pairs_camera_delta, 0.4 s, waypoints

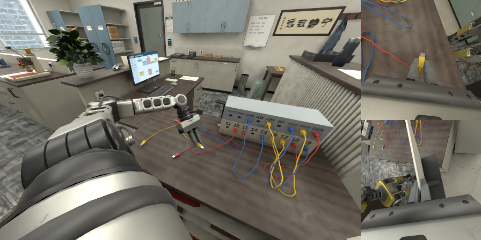R 523 210 4, -30 38 87, 94 28 20, 4. L 80 106 549, 41 91 4, -76 37 -53, 14. Base. Head 55 35. Camera 502, 0 -82 -57

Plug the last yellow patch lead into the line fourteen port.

R: position x=+0 y=-1 z=-1 rotation rx=+0.1 ry=-0.2 rz=+0.4 grip=-4 | L: position x=+76 y=-4 z=-9 rotation rx=+0.2 ry=-25.9 rz=-18.4 grip=-14 | base forward=+0 left=+0 turn_left=+0.0
